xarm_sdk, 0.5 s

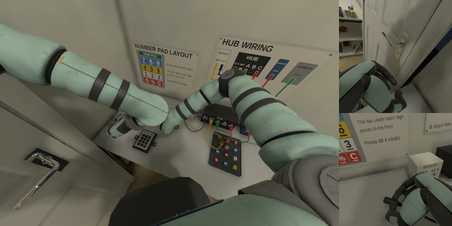R 534 -102 87, 64 39 -66, 39 -91 -16, 2, tips 14 28 90, 16 47 92, 5 38 52. L 381 105 277, 76 36 -54, 59 -72 36, 5, tips 14 -27 90, 15 -52 92, 5 -36 62. Base. Head -15 47. Camera 108 -21 621, 61 -18 -78, -26 -97 2
right.set_servo_cartesian([533.9, -102.2, 87.0, -166.3, -46.9, 13.3])
right.set_gripper_position(19)
right.move_thumb(13.8, 27.9, 90.1)
right.move_index(16.2, 46.6, 91.9)
right.move_middle(5.1, 38.0, 52.3)
left.set_servo_cartesian([380.8, 105.0, 276.6, 145.9, -49.5, 66.8])
left.set_gripper_position(54)
left.move_thumb(14.2, -26.5, 89.9)
left.move_index(14.8, -52.5, 91.6)
left.move_middle(5.4, -36.0, 61.9)
base.move(0.0, 0.0, 0.0)
head.move(-14.9, 46.8)

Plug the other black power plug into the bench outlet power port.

right.set_servo_cartesian([511.5, -156.3, 86.6, -162.5, -45.0, -10.8])
right.set_gripper_position(0)
right.move_thumb(15.7, 40.3, 83.6)
right.move_index(18.0, 34.4, 83.6)
right.move_middle(5.1, 37.5, 52.7)
left.set_servo_cartesian([380.8, 105.1, 276.6, 145.9, -49.5, 66.8])
left.set_gripper_position(55)
left.move_thumb(14.3, -26.5, 89.9)
left.move_index(14.7, -52.9, 92.3)
left.move_middle(5.4, -36.1, 62.1)
base.move(0.0, 0.1, 0.0)
